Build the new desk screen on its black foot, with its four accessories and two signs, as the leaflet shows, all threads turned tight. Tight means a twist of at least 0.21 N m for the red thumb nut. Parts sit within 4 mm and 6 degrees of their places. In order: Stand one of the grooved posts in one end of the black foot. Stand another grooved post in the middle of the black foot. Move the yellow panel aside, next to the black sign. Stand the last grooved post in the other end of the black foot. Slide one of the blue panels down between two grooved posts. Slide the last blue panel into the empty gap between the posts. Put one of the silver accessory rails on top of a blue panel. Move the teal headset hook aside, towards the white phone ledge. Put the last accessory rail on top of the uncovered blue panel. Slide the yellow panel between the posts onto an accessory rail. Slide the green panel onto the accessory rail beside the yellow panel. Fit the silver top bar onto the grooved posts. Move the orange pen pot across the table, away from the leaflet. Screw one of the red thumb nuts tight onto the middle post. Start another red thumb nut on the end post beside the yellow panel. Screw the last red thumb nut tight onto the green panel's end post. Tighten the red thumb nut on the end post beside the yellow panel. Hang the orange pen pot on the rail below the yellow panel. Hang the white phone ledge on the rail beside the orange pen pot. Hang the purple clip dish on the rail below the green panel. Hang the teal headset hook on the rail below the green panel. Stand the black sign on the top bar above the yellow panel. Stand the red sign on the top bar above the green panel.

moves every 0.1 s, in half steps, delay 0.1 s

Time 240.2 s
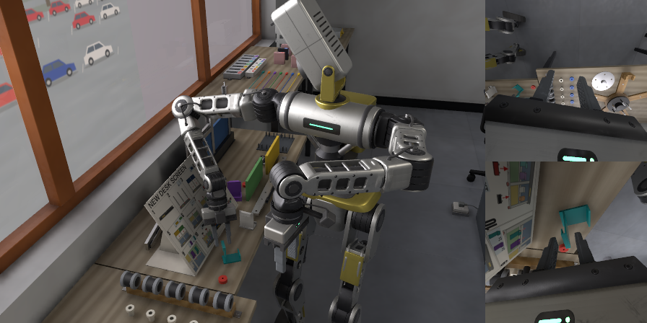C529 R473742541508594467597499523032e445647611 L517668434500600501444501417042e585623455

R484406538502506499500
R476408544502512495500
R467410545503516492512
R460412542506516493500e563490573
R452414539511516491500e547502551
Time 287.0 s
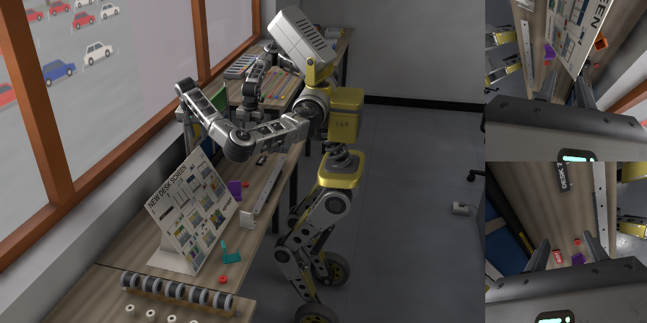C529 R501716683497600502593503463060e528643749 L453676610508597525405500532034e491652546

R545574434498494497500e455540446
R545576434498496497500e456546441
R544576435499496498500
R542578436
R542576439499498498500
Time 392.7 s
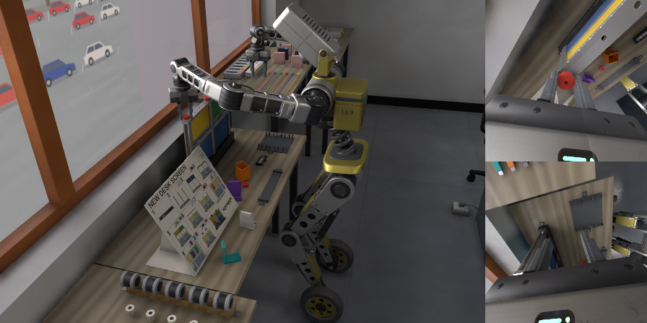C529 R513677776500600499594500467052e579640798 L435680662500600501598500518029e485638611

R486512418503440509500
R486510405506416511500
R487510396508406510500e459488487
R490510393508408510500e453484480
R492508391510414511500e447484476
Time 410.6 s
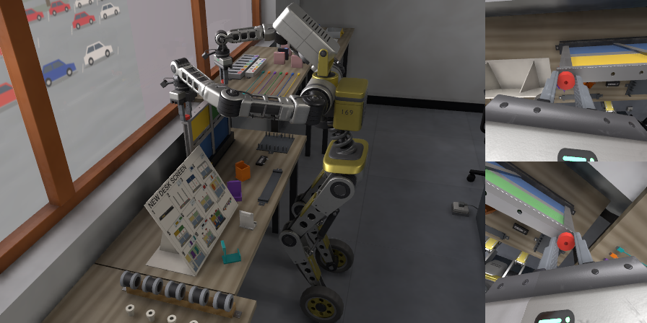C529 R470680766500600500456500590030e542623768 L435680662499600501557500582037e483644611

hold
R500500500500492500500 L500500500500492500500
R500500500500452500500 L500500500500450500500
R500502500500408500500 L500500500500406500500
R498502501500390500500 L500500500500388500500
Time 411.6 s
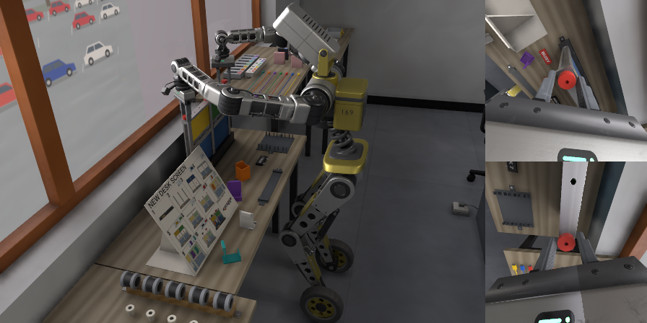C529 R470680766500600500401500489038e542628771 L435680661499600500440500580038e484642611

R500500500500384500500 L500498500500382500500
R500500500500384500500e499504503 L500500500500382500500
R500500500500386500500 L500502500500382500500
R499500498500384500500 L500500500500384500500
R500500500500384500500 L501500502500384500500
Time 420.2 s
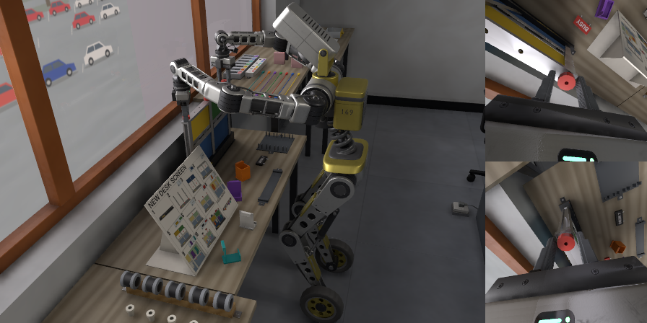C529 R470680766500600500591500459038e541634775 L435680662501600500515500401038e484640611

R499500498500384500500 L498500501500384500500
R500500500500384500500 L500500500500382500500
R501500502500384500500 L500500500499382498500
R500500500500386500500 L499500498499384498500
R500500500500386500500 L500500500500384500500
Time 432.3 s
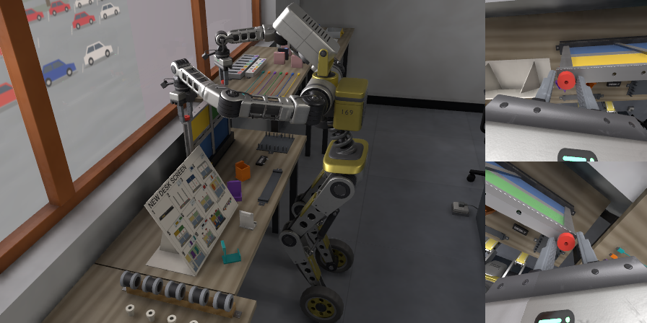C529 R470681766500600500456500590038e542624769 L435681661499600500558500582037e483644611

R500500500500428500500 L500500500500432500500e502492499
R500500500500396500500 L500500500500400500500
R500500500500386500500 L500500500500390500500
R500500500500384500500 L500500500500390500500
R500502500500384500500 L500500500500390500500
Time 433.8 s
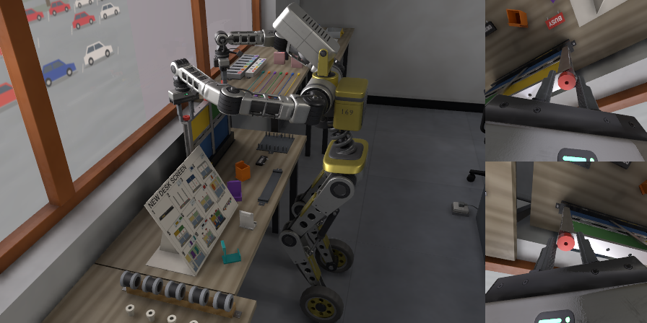C529 R470681766500600500528500404038e542632774 L435681662500600499420500440037e483642611

R500500500500384500500 L500500500500390500500
R500500500500386500500 L498500501500390500500
R500500500500386500500e500502500 L498500501500390500500
R500500500500384500500 L500500500500390500500
R500500500500410500500 L500500500500414500500
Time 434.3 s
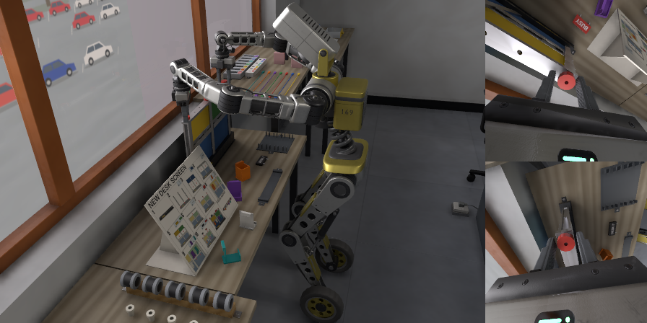C529 R470681766500600500598500480038e541635775 L435681662501600500511500401037e484641611

R500500500500456500500 L500500500500458500500
hold
hold
hold
R500502500500502500482 L500500500500500500482
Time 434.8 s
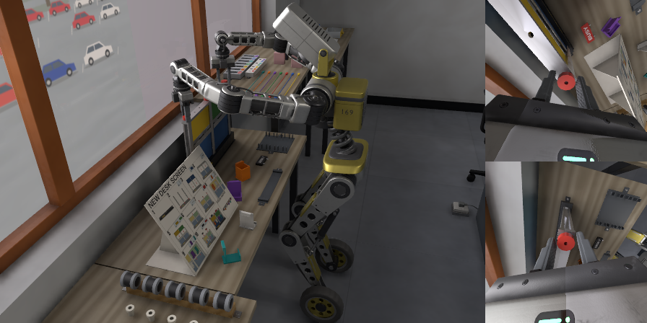C529 R470680766500600500599500511038e541635775 L435681662501600500539500408037e484641611

hold
R500500500500500500500
hold
R500500500500526500500 L500500500500524500500
R500500500500572500500 L500500500500562500500
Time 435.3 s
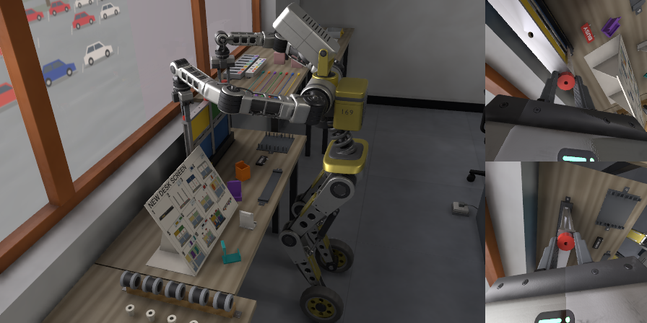C529 R470680766500600500600500508028e541635775 L435681662501600500537500407028e484641611

R500500500500602500500 L500500500500590500500
R500500500500612500500 L500500500500598500500
R500500500500614500500e501488496 L500500500500598500500
R500500500500616500500 L500500500500598500500
R500500500500616500500 L500500500500600500500
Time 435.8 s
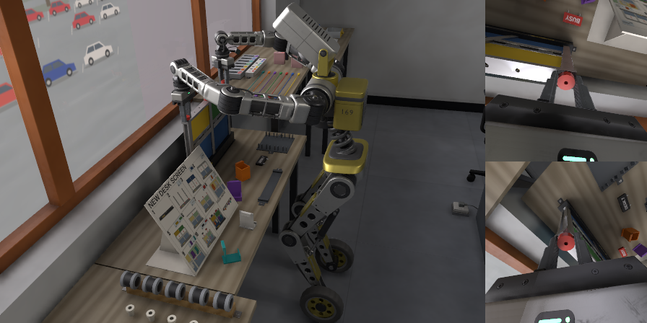C529 R470681766500600500563500422028e541634774 L435681662501600500456500410028e484642611

R500502500500614500500 L500500500500600500500
R500502500500614500500 L502500499500598500500
R500500500500614500500 L500500500500598500500
R500500500500588500500e502488495 L501500502500578500500e502494499
R500500500500544500500 L501500502500538500500
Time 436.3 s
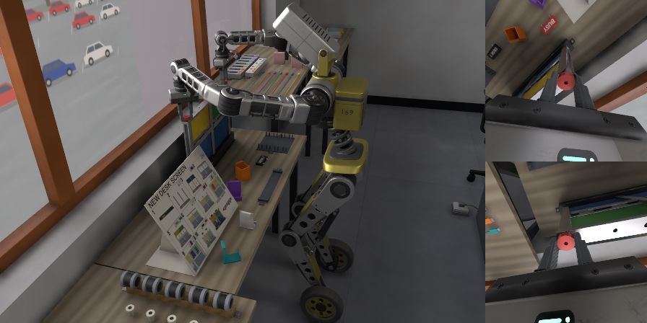C529 R470681766500600500463500407028e542632774 L435681661500600499402500480028e483643611

hold
hold
R500500500500526500500 L500500500500526500500
R500500500500552500500 L500500500500554500500
R500500500500562500500 L502500499500562500500
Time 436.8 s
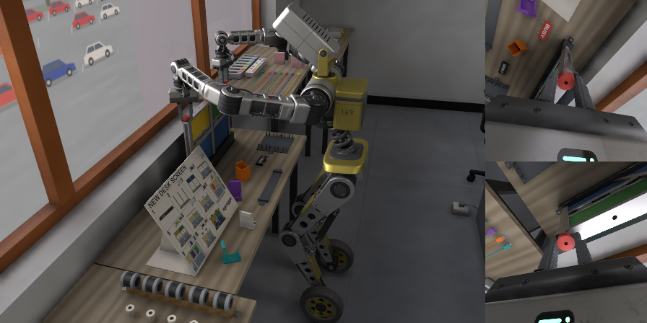C529 R470681766500600500442500419028e542630773 L435681662500600499400500503028e484642611

R500500500500564500500 L502500499500562500500
R500500500500564500500 L500500500500564500500
R500500500500564500500 L500500500500564500500
R500500500500564500500 L500500500500564500500
R500502500500564500500 L500500500500566500500
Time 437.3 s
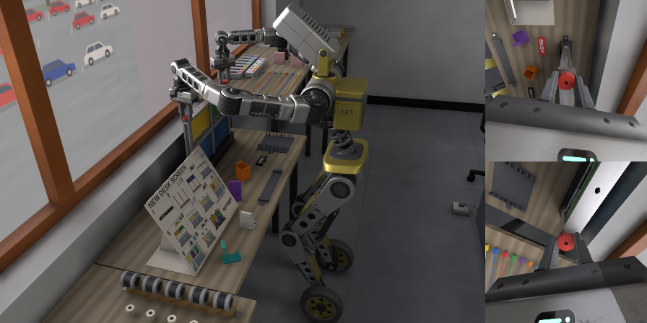C529 R470681766500600500406500465028e542629773 L435681661499600499419500558028e483643611

R500502500500564500500 L500500500500566500500
R500502500500562500500 L502500499500562500500
R500502500500540500500 L502500499499540498500
R500500500500516500500
L500500500500504500500
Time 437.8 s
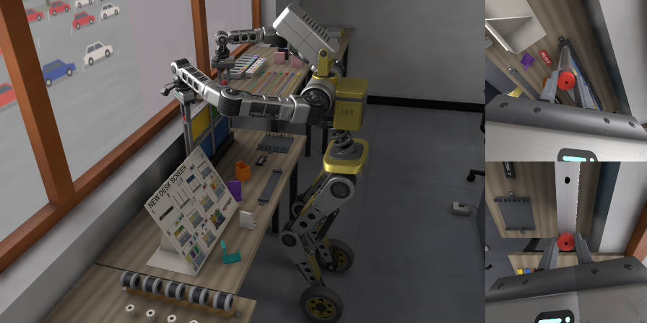C529 R470681766500600500400500510029e542628772 L435681662499600500454500589029e483643611

hold
R500500500500506500500 L499500498500506500500
R500500500500528500500e501492496 L499500498500526500500
R500500500500550500500 L499500498500548500500
R500500500500560500500 L502500499500558500500
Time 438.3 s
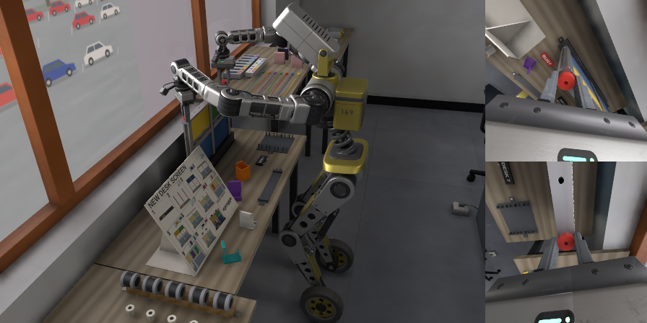C529 R470681766500600500403500523029e542627772 L435681662499600500466500594028e483643611

R500500500500560500500 L502500499500558500500
R500500500500560500500 L502500499500560500500
R498500501500562500500 L499500498498564501500
R498500501500564500500 L499500498498566501500
R500500500500560500500 L499500498500560500500
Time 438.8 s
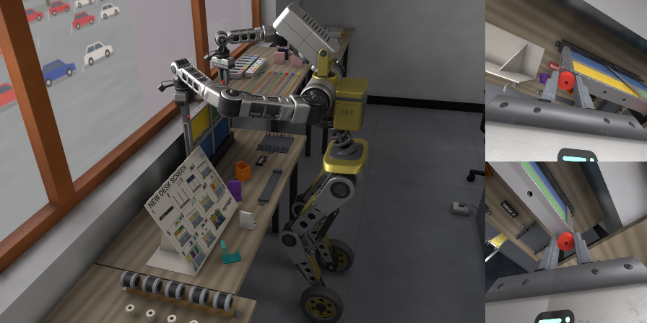C529 R470681766500600500429500570027e542626770 L435681662499600500519500598028e483644610

R500500500500540500500 L501500497500538500500
hold
L499500498498506501500
hold
hold
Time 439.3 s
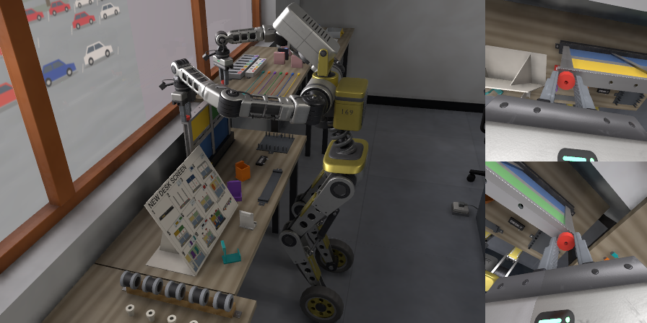C529 R470681766500600500446500584028e542625770 L435681662499600501540500592029e483644610

R498500501500504500523 L499500498500502500522
hold
hold
hold
R502496499 L501496502
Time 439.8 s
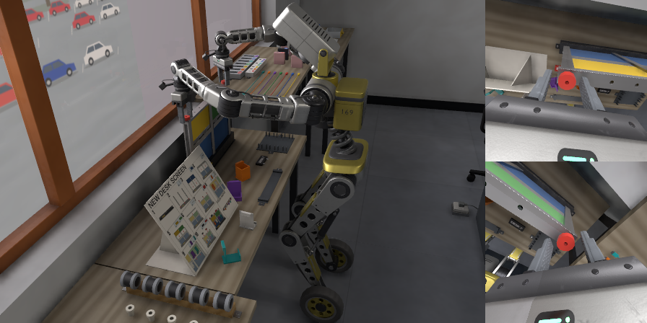C529 R470681766500600500447500585051e542625770 L435681661499600501541500591051e483644610

R500474500 L500474500
R504448499 L504450499
R522430501498502501500 L518434498e508462504
R542426506499506503500 L537438498500498500523e514456487
R568440512499508503500e567456530 L558486497e514480461
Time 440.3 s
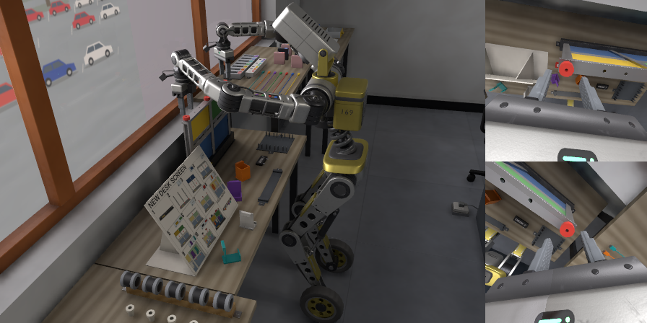C529 R473669766500600499448500586051e544622769 L437670661499600501541500591053e484639611

R588460516498506501500e587462542 L569540497
R595474518 L568570502503502501500
R598480521 L565576505506506504500
R600486525501496497500 L561580506509512507500
R596490528503492497500 L558580508512518511500
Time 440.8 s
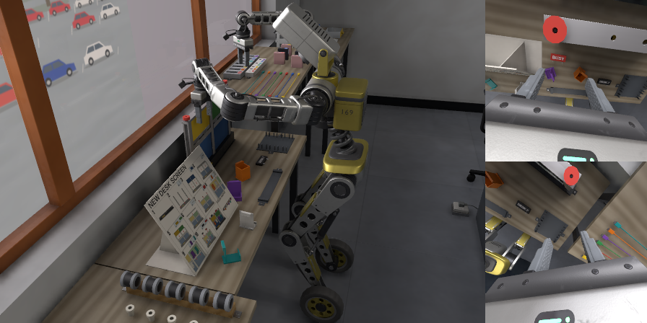C529 R498659771498600499451500587051e567613780 L455682662496600503543499590074e487642597

R577496526501492497500 L554582509513520512500
R554500521 L553582511510520511500
R527502512501498497500 L553584511510518511500
L553584511510518511500
L551584512510518511500
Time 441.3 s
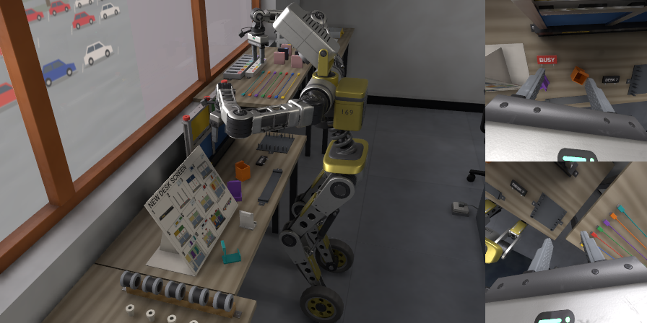C529 R513659776500600500447500585051e583616787 L470705664486598515559496581074e491653586

R500500500 L550584516508518512500e504530488
L549582519509518514500
L549582519509518514500
L549584519508518512500
L546580522508516512500
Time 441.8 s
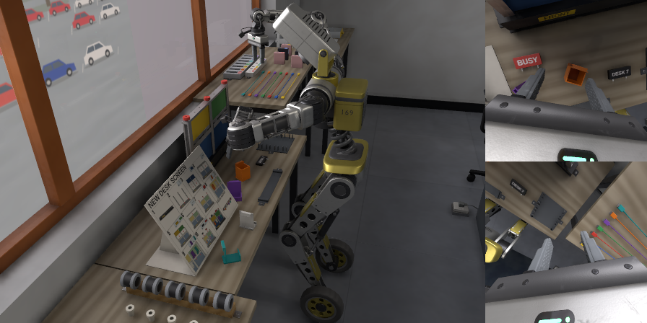C529 R513659776500600500447500585051e583617787 L484729669478594526572498569074e492663583

L536564519506510511500
L526546514502506506500
L513524508501502502500
hold
hold
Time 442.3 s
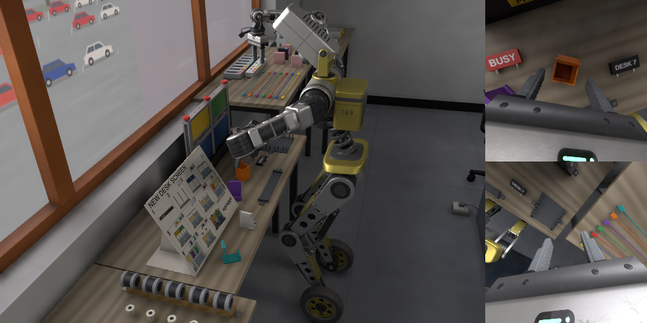C529 R513659776500600500447500585051e583616787 L491742673474591531577500564074e491673587

hold
hold
hold
R501500502 L497500499
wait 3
L497512503
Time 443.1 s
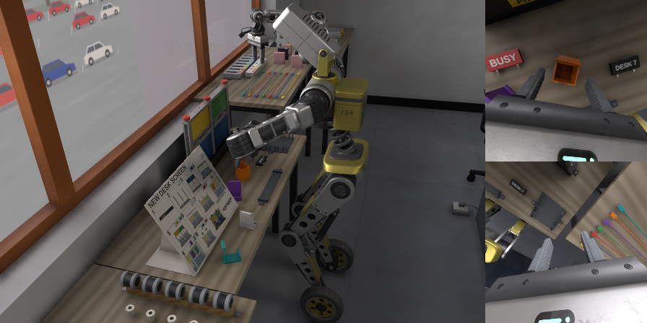C529 R513659776500600500447500585051e583617787 L491741673474591531577500564074e491673587

L494526506
L493536509
L491540511
L491540511
L493538509
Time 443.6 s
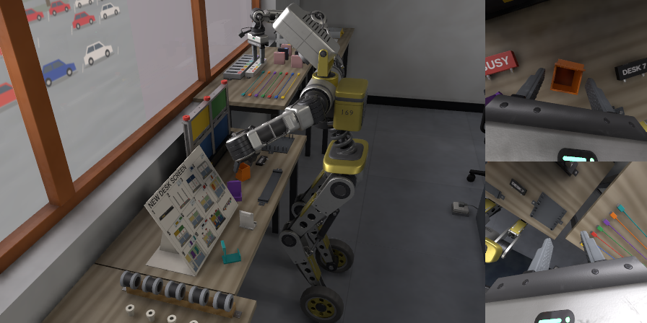C529 R513659776500600500447500585051e583617787 L489750675474591531577500564074e491677590

L494530506
L496520506
hold
L500502500
L500500500501500502469
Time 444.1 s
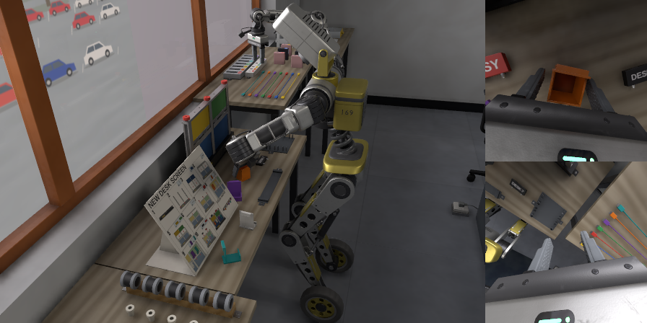C529 R513659776500600500447500585051e583617787 L488755676474591531577500564074e490680593

hold
hold
hold
L500498500
L500488500500500500494
L500476500
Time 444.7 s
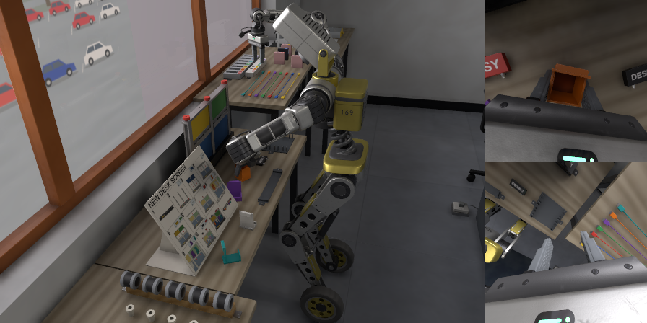C529 R513659776500600500447500585051e583617787 L488755676473591531577500564047e490680592

L500466500
L500460500
L500462500
L500468500
L500482500
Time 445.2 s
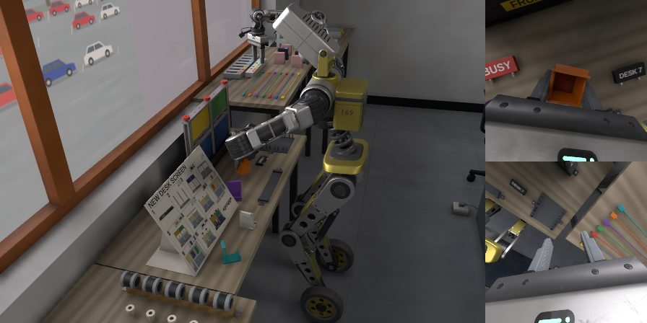C529 R513659776500600500447500585051e583617787 L488746676473591531577500564047e490676591

L500494500
hold
hold
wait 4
L480488498499494498500
L456472496498484494500e493470505
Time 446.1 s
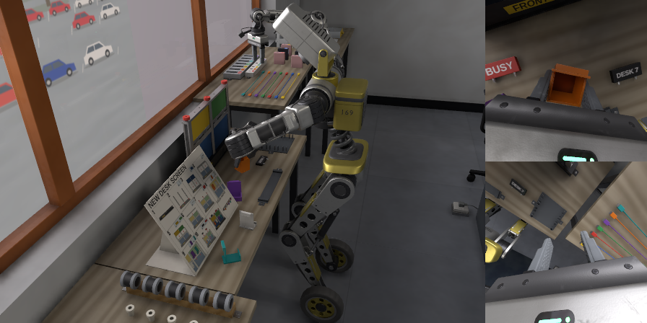C529 R513659776500600500447500585051e583617787 L487744676474591531576500564047e490675591

L435458495495474491500e490464508
L423450493495466491500e491468510
L417446493496462495500e491470510
L415444493498462501500
L413444494500462506500
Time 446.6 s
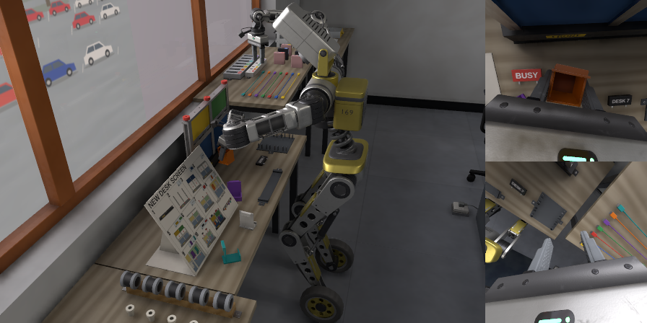C529 R513659776500600500447500585051e583616787 L468731675472594520555499584047e488667592

L415448493501464510500
L430458495503472509500
L453470497502484506500
L477484500501492504500
L492494501
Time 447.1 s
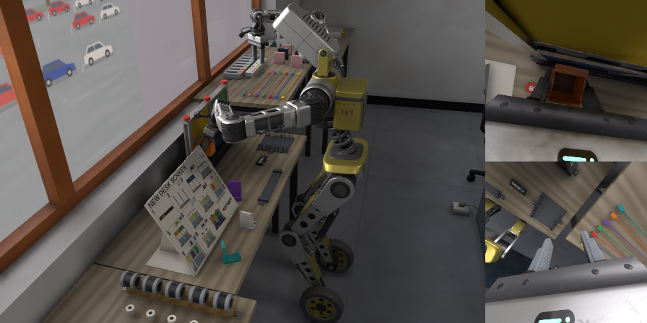C529 R513659776500600500447500585051e583616787 L450720673462591513532500595047e486662596

hold
hold
L491500503
L481500507497502499500
L483500506
L489502504
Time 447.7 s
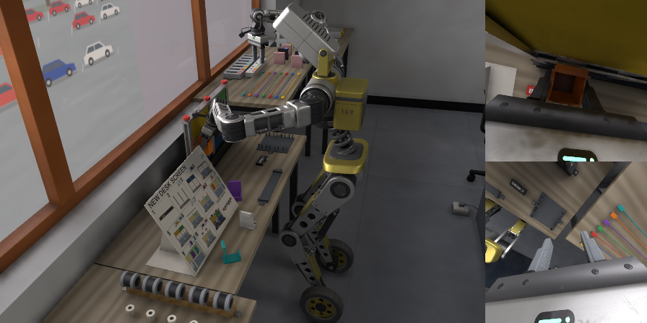C529 R513659776500600500447500585051e583616787 L447720674462591513532500595047e485662597

L494506502
L498512501
L500516500
L500516500
L500514500
